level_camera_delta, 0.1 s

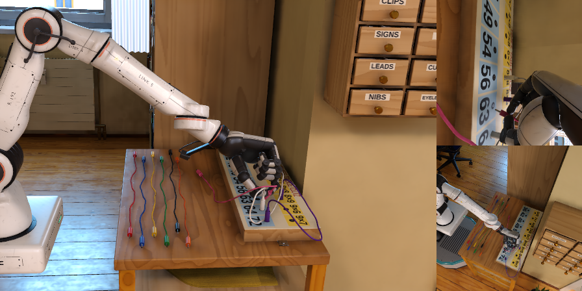R 166 598 1242, 50 70 -52, 72 -1 69, 0, tips 24 54 154, 26 79 157, 9 64 89, -15 61 79, -31 59 72. Base. Camera 1438, 2 35 94, 100 -5 0

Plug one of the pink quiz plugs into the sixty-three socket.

R498498503500500500500t503512494i502488493m500500500r500500499l501500500
